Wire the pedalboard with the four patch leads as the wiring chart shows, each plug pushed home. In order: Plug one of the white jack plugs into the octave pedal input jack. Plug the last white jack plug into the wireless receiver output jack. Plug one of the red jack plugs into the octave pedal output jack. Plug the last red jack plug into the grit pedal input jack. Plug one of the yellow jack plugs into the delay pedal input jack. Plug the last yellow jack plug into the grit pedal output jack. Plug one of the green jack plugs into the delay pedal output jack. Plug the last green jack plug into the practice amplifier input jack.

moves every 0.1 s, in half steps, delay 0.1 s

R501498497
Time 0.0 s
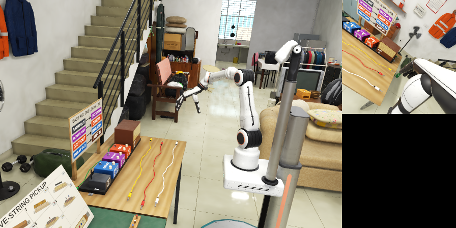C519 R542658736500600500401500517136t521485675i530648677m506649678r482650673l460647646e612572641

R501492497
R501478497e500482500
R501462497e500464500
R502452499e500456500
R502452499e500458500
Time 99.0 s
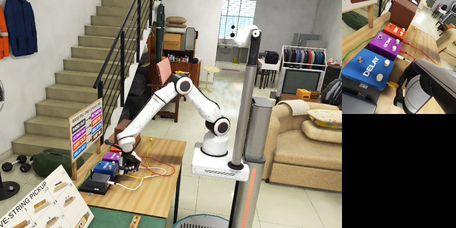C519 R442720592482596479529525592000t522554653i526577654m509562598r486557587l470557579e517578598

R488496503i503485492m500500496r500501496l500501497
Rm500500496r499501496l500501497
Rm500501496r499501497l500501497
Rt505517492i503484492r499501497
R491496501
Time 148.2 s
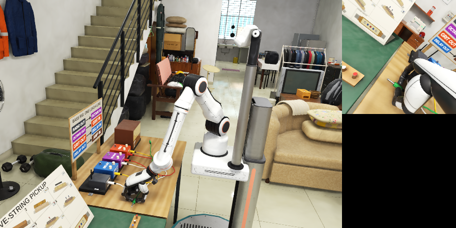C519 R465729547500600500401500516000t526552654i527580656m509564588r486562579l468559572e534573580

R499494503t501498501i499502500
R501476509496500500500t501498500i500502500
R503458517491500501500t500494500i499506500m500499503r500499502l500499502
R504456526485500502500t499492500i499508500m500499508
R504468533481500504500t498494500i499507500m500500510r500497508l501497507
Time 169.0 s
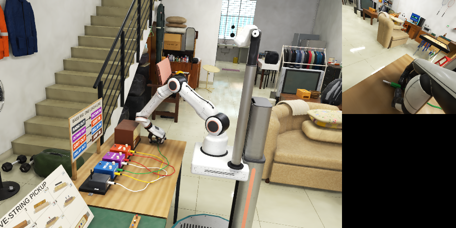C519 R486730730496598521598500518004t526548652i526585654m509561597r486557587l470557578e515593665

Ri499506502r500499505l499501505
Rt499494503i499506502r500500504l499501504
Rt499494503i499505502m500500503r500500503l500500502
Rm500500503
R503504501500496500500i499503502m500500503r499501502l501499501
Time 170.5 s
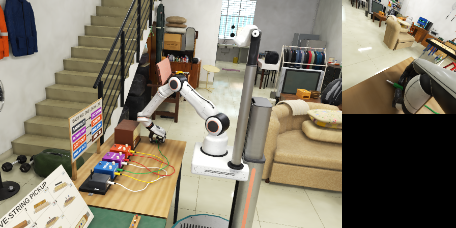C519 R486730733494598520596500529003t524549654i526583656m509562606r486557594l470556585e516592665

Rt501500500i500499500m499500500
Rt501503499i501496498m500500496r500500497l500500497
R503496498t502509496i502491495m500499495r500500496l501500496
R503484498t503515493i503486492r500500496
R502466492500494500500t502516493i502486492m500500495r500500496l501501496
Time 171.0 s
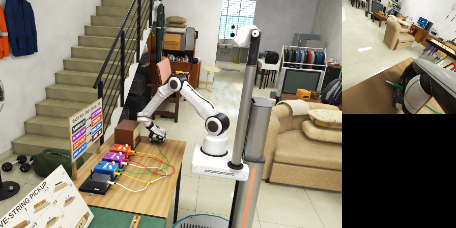C519 R486729733494598520596500529000t524550654i526580656m509562601r486557591l470556581e516592665

R499450482498486501500t502512495i502488494m500500495r500500496
R498446473495478503500t502510497i502490496m500500496r500500496l501501497
R496450467493472504500t502512495i502488494m500500496r499501496l500501497
R493458462494468506500t502514494i502487493m500500496r499501496l500501497
R492462456494464506500t502516493i503485492m500500496r500501496l500501497
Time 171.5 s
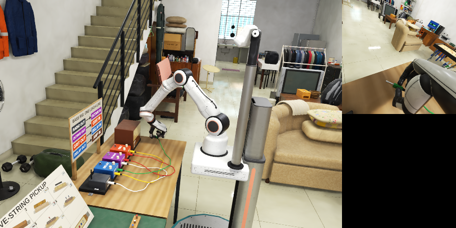C519 R484717727488598514588504547000t524551654i526580656m509562595r486557585l470558576e523580658

R493468450491464505500t502517492i503484491m500501496r500501497l500501497
R491474447491464505500t503517492r500502497
R489484443492464507500t503518492i503483491m500502498l500501498
R489490443492466507500r499502499
R487498444491466505500
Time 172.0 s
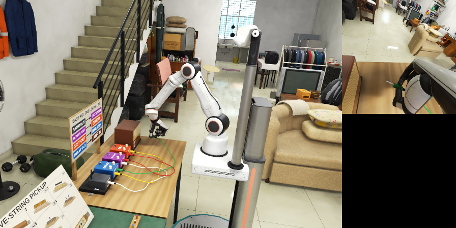C519 R481711712479598503567512573000t524551654i526580656m509563589r486559580l469559572e533567648

R486504443491464505500
R483510445492464507500
R477516451492464507500
R471520459492466507500
R464522468492466507500
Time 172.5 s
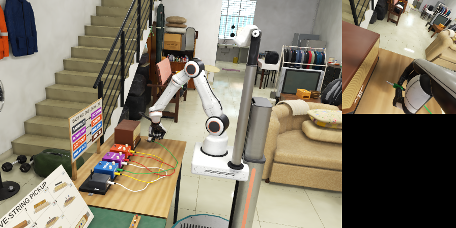C519 R475713697476596488538520590000t524552654i526580657m509564589r485560580l469559572e537563643

R459524475491470505500
R457522484493476504500
R460518492496486505500
R467512499499494503500
R479506501
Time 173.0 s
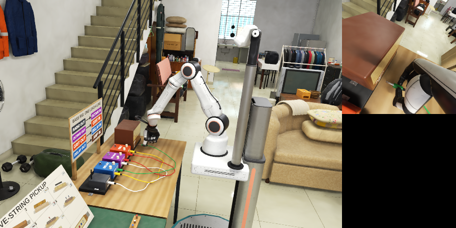C519 R464719691476595478516526595000t524552654i526580657m509564589r485560580l469559572e532566644

Rt503514493i503485491m500500499r500501499
Rt503512495i503487493
R501498502t502508497i501491496r500502498
Rt502507497r500501499
hold
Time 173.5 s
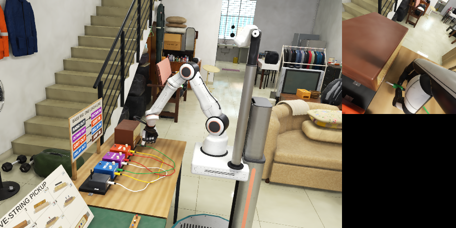C519 R462720691476595478516526595000t524551654i526580657m509564588r486562579l469560572e531567645

Ri502491495
R503498501500504500500
R500496500499510498500
R499496498498508497500
R499496498m500500501
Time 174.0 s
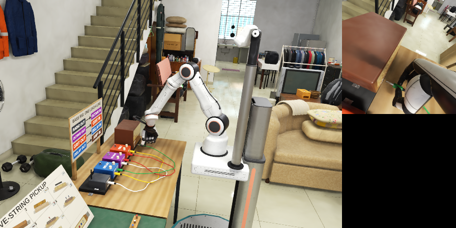C519 R462720692476595479521526594000t524551654i526580657m509564588r486561579l469560572e530568645

Rt502510495i502489494
R500498500t501508497i501491496
hold
hold
Ri502491495
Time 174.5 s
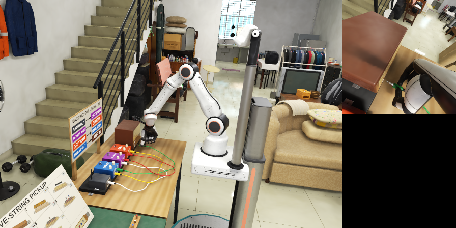C519 R461720691477595479521526594000t524551654i526580657m509564589r486561579l469560572e530568645

hold
hold
R498498501
R494498501500498500500
R489498502
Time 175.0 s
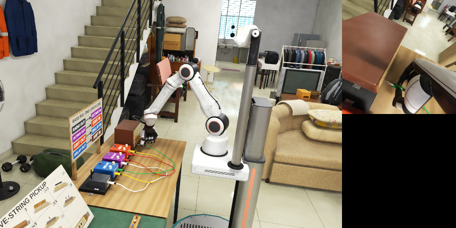C519 R461720692477595479521526594000t524551654i526580657m509564589r486561579l469560572e530568645

R488498500501498502500
R491498501
R491498501
R494498501
hold
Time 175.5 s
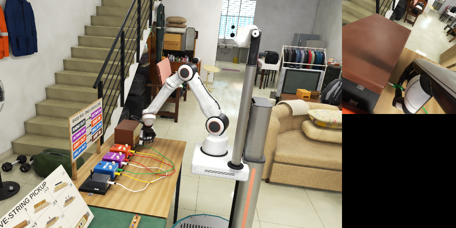C519 R458720692477595479520526595000t524551654i526580657m509564589r486561579l469560572e528569645

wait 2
R496498500
R488498500
R486498499
R487498501500500500500t502507497i501493496
Rt501502499i500497499
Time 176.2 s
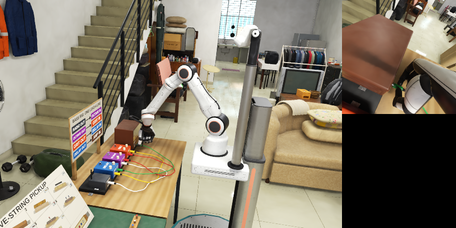C519 R456720692477595479520526594000t523551654i526580657m509564589r486561579l469560572e527570645

Rt500499500i500501500
R500498500t500499500i500501500
Rt501498500i500502500
R504498500t501498500i500502500
R509498499t501495500i500506499m500499502r500499502l500499502
R527500495t500496500m500499508l501496504
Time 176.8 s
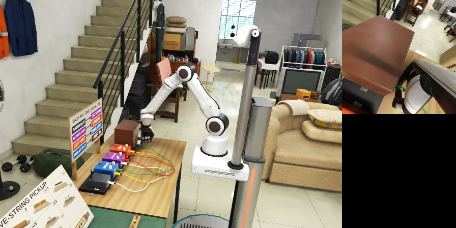C519 R455720693477595479520526595004t524548655i526583657m509564589r486561579l469560572e527570645

R541500491t500505500i500495500m499498516r500496515l501496513
R531500493t500508500i500495500
Ri500495500
Rt501504500i501494500m500501502r500500502
R498498501
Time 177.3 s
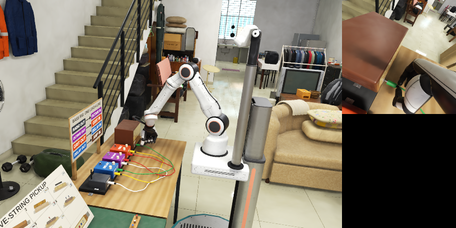C519 R461720691476595479520526595000t524552655i526582657m509561605r486557594l469555585e530568645

R497498499t500502500i500494499
R497498499t500501499i500497498l501500499
R491498501t502510495i502489494m500500496r500501496l501501497
R485498502t503516492i504483490m500499495r500500496l501501496
R482496501t503518491i503482489m500500495r500500496l501501496
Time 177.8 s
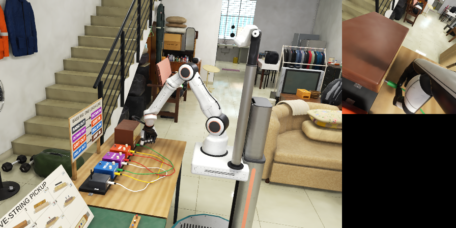C519 R460720691477595479520526594000t524554654i526577657m509562604r486557593l470555584e529569645

R478494499i504483490m500500495r500500496l501501496
R477496500m500500496r500500496
Ri503482489m500500496r500501496l500501497
Rm500500496r500501496l500501497
R491498501m500500496r499501496l500501497
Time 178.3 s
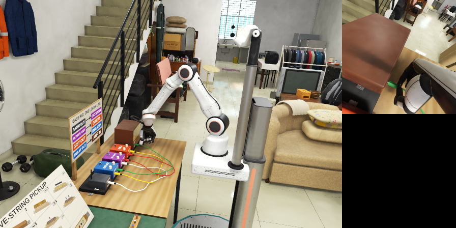C519 R458720692477595479520526594000t522555654i526577657m509562596r486558586l470557578e528569645

Rm500500496r499501496l500501497
hold
Rm500501497r500502497l500501498
R488496500
R484494500m500502498r500502498
